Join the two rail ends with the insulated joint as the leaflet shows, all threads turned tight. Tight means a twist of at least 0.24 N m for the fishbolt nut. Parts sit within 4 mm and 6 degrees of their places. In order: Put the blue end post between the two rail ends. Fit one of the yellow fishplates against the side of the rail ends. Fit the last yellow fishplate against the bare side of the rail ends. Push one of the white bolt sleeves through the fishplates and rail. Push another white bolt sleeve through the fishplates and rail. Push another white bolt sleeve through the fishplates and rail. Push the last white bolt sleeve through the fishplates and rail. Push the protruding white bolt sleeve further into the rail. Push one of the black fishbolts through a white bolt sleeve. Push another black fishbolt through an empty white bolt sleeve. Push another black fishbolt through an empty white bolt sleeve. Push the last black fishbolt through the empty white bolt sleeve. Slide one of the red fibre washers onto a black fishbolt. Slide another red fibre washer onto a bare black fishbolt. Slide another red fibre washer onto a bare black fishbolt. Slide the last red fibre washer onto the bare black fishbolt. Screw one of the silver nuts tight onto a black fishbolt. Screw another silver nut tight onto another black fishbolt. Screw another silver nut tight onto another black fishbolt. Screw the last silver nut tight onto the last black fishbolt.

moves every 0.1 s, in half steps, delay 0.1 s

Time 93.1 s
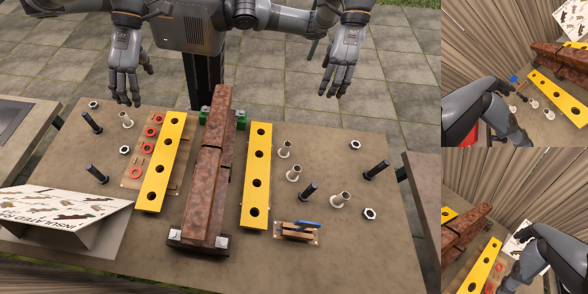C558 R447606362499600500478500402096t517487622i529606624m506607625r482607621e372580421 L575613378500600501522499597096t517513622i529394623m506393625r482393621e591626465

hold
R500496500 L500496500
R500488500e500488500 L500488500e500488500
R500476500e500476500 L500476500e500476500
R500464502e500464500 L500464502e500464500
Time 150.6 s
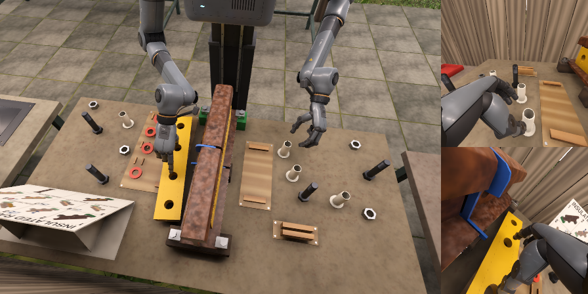C558 R456679349494600497485496401067t517490623i529603625m506544575r487540567e430635459 L571673367448583479463500593048t517485623i526421625m506421625r487460567e610601479

R498532501
R498532500
R500530500500500498500
R500524500
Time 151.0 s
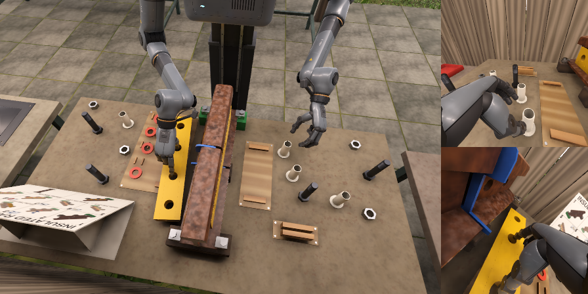C558 R455685349497600497485497401067t517490623i529603625m506544575r487540567e431635460 L571673367448583479463500593048t517485623i526421625m506421625r487460567e610601479

R500518500
R500510500
hold
hold
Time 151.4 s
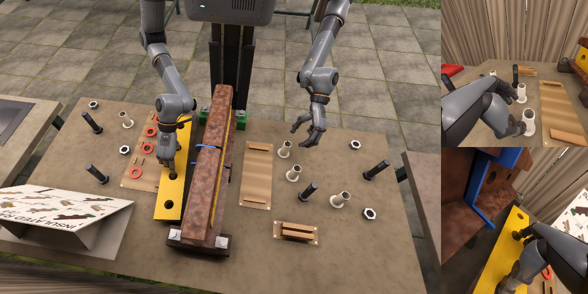C558 R455689349497600497485497401067t517490623i529603625m506544575r487540567e431635460 L571673367448583479463500593048t517485623i526421625m506421625r487460567e610601479

hold
Rt500508501i499495501
hold
Ri499495500
Rt500499500i500497499
Ri500499499
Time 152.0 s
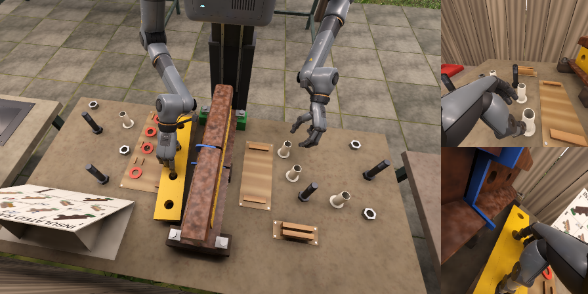C558 R455689349498600497485497401059t517495623i528598626m506544575r487540567e431635460 L571673367448583479463500593048t517485623i526421625m506421625r487460567e610601479

Rt500514502i499491502m500500499r500500499
Rt501528501i498478502m500500497r500500497
Rt501538499i497467500
Rt502536499m500500497r500500497
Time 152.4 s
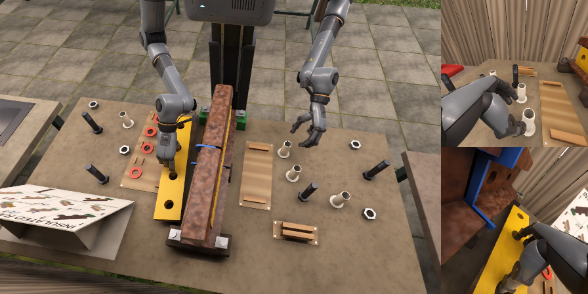C558 R456689350498600497485497401056t516497624i528595626m506544573r487540565e431635460 L571673367448583479463500593048t517485623i526421625m506421625r487460567e610601479

Ri497466499m500500497r500500497
Rm500500497r500500497
Rm500500497r500500497
Rm500500497r500500497
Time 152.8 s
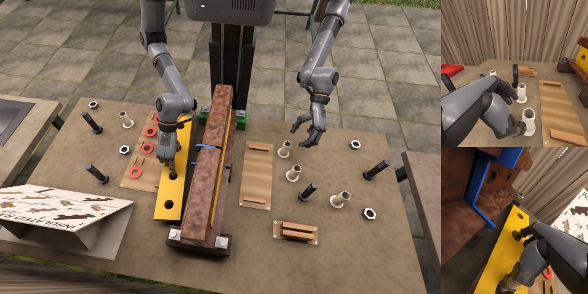C558 R456689350498600497484497401055t516498624i528595626m506544570r487540561e432635460 L571673367448583479463500593048t517485623i526421625m506421625r487460567e610601479

Rt504535499r500500506
hold
hold
Rr500501507
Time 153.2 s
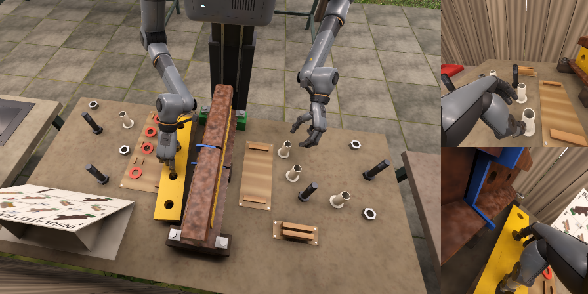C558 R456689350498600497484497401055t516498624i528595626m506544567r487540566e432635460 L571673367448583479463500593048t517485623i526421625m506421625r487460567e610601479

Rr500501507
Rr500502507
Rr500502507
Rr500503507
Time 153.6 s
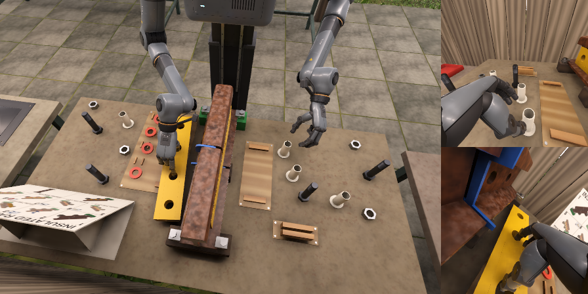C558 R456689350498600497484497401055t516498624i528595626m506544567r487541573e431635460 L571673367448583479463500593048t517485623i526421625m506421625r487460567e610601479

Rr500503507
hold
hold
Rr500495500
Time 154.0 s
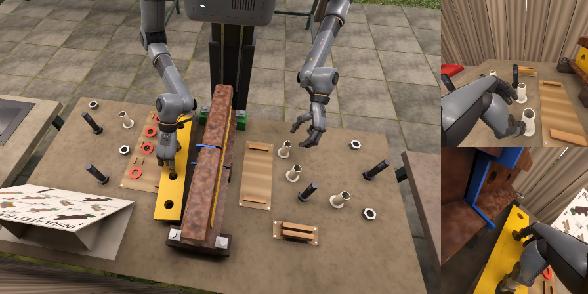C558 R456689350498600497484497401055t516498624i528595626m506544567r487545581e431635460 L571673367448583479463500593048t517485623i526421625m506421625r487460567e610601479

Rr500504507
hold
Rr500505507
Rr500503506
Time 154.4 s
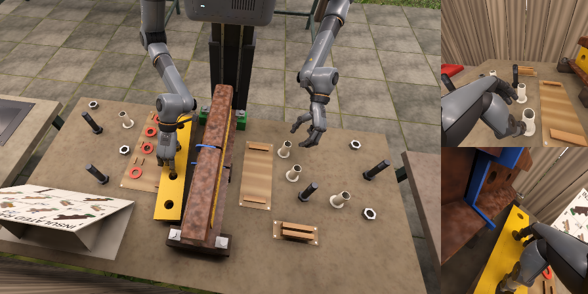C558 R456689350498600497484497401055t516498624i528595626m506544567r487547587e431635460 L571673367448583479463500593048t517485623i526421625m506421625r487460567e610601479

hold
Rr500502505
Rr500501504
hold
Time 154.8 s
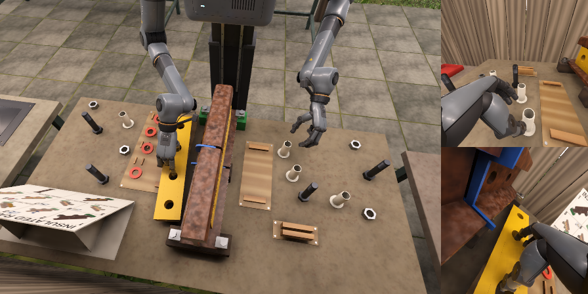C558 R456689350498600497484497401055t516498624i528595626m506544567r487549594e431635460 L571673367448583479463500593048t517485623i526421625m506421625r487460567e610601479

hold
Rr500495501
Rr500501504
Rr500502504
Rr500504505
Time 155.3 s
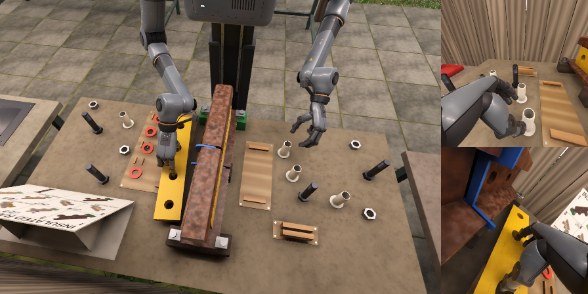C558 R456689350498600497484497401055t516498624i528595626m506544567r487548598e431635460 L571673367448583479463500593048t517485623i526421625m506421625r487460567e610601479

Rr500503504
Rr500502504
Rr500502504
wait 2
R499490498
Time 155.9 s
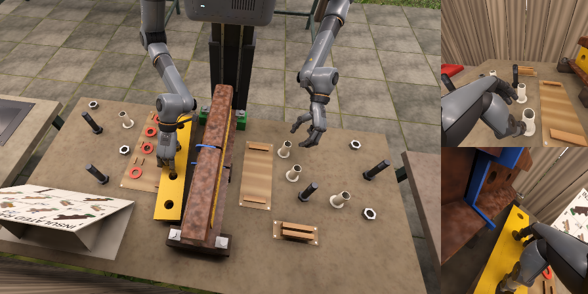C558 R456689350498600497484497401055t516498624i528595626m506544567r487553605e431635460 L571673367448583479463500593048t517485623i526421625m506421625r487460567e610601479

R499478498
R500464498499500496500
R502452499499502489500
R505452497497504481500
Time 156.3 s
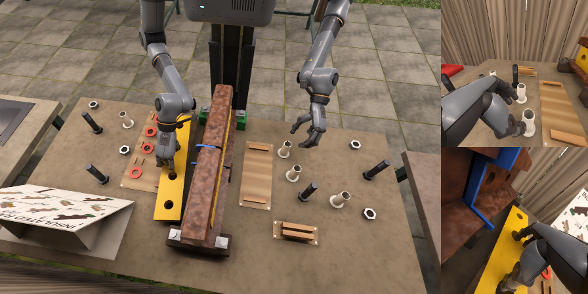C558 R455687349498600498484498401055t515498624i528595626m506544567r487553606e431635460 L571673367448583479463500593048t517485623i526421625m506421625r487460567e611601479

R502452499497508470500
R502460499499510465500e494496509
R501468496498512460500e493498511
R502476499498512458500e497498514
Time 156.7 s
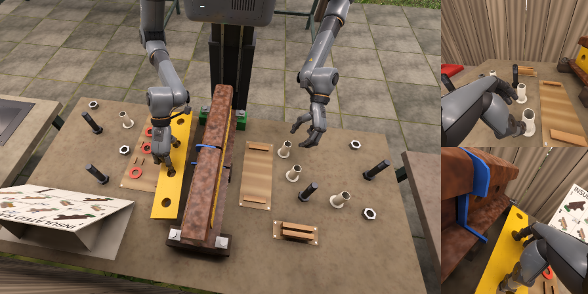C558 R456680349518598496479500402055t515498624i528595626m506544567r487553606e430635462 L571673367448583479462500593048t517485623i526421625m506421625r487460567e611601479

R502474499496512458500e498498514
R504472499494510457500e497496514
R504474499494508457500e493496513
R506474500496506458500e489494510
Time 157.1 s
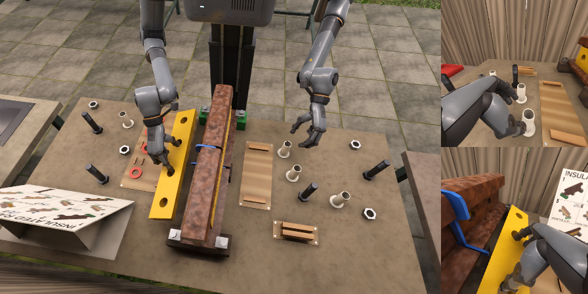C558 R458677348546588492471506404054t513499624i528595626m506544567r487553606e430634465 L571673367448583479463500593048t517485623i526421625m506421625r487460567e611601479

R507474498494504457500e485494509
R507474498492504457500e484494506
R508476500492502457500e482494506
R510478501494502457500e481492501
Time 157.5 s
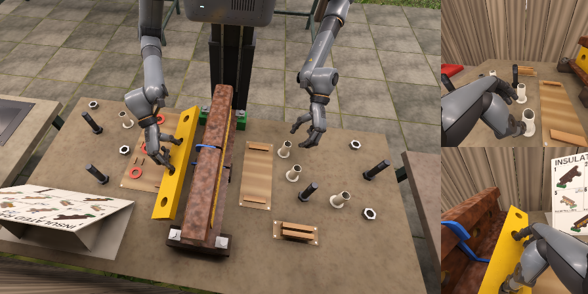C558 R461673347571569487471512405054t510499623i528595626m506544567r487553606e428633467 L571673367448583479463500593048t517485623i526421625m506421625r487460567e611601479

R510482501495502455500
R509484498495502455500
R509484498494502457500
R508486500496502466500
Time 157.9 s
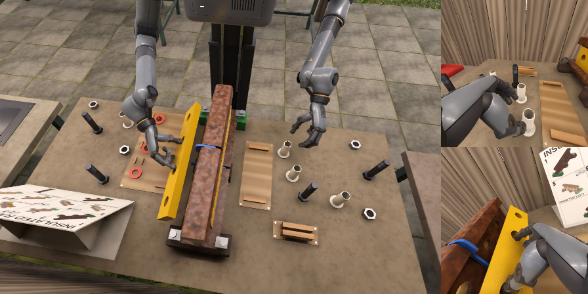C558 R464670346589543483474517405054t509499623i528595626m506544567r487553605e424632467 L571673367448583479463500593048t517485623i526421625m506421625r487460567e611601479

R506488500496500476500r500502504
R506490501497500487500
R501490502
R501492504r500503504
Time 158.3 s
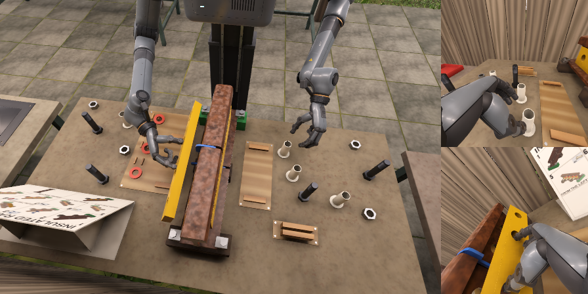C558 R465668345595526482476519405053t508500623i528595626m506544567r487553607e425632465 L571673367448583479463500593048t517485623i526421625m506421625r487460567e611601479

Rr500504504
Rt512533500r500506504
hold
R505494503501500496500
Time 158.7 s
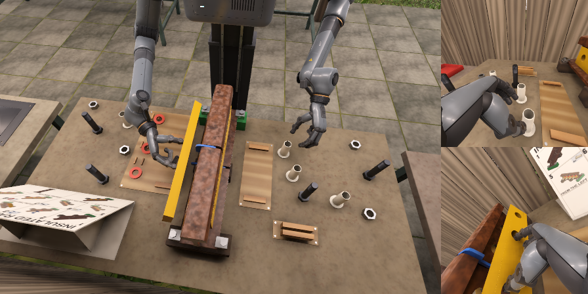C558 R465668345595526482476519405053t508500623i528595626m506544567r487554609e425632466 L571673367448583479463500593048t517485623i526421625m506421625r487460567e611601479

R514498503500500492500
R524502502499500489500
R532504502499502489500
R535500501500502492500
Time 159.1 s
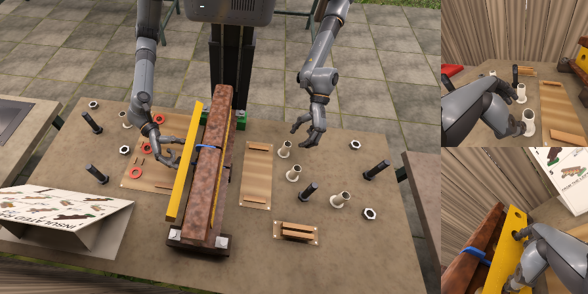C558 R469669345596521482477521405053t508500623i528595626m506544567r486555609e428633465 L571673367448583479463500593048t517485623i526421625m506421625r487460567e611601479

R533498500
R529494499
R527494499
R523492498499500498500
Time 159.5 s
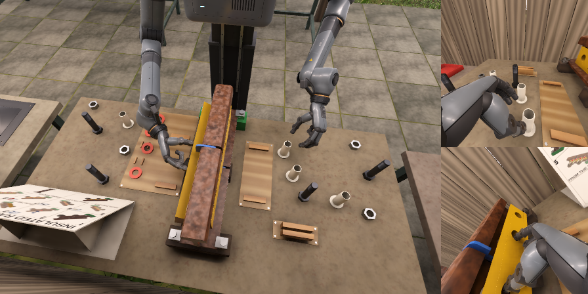C558 R475670345596519481477522405053t508500623i528595626m506544567r486555609e430634465 L571673367448583479462500593048t517485623i526421625m506421625r487460567e611601479

R521494499
R518494501
R520492501
R520492501
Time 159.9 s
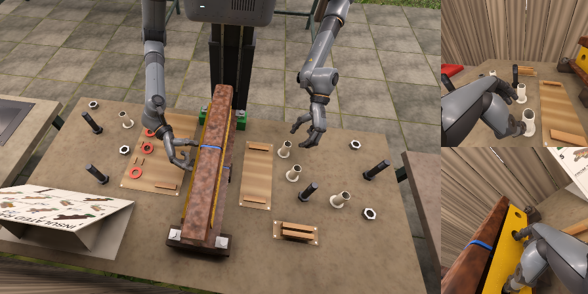C558 R480670344596518481477521405053t508500623i528595626m506544567r486555609e433635464 L571673367448583479463500593048t517485623i526421625m506421625r487460567e611601479

R520492501r500502503
R518492501
R519492499r500501503
R518492501r500502503
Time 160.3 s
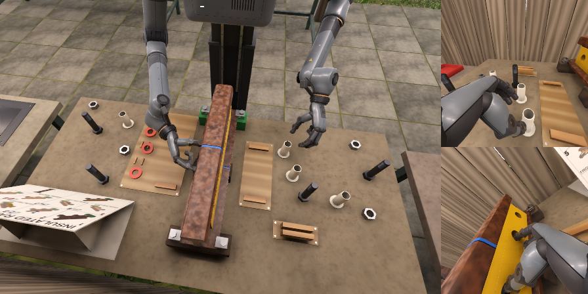C558 R483669344596518481477521405053t508500623i528595626m506544567r486555610e434635464 L571673367448583479463500593048t517485623i526421625m506421625r487460567e610601479

R518492501r500503503
Rr500504504
R508494502r500506504
R501498502r500503503
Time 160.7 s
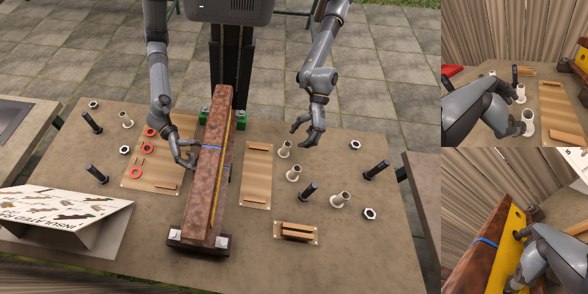C558 R484669343597518481477521405054t509500623i528595626m506544567r486557613e435636463 L570673367448583479463500593048t517485623i526421625m506421625r487460567e611601479

Rr500503503
R501494502r500504503
Rr500505503
Rr500506504
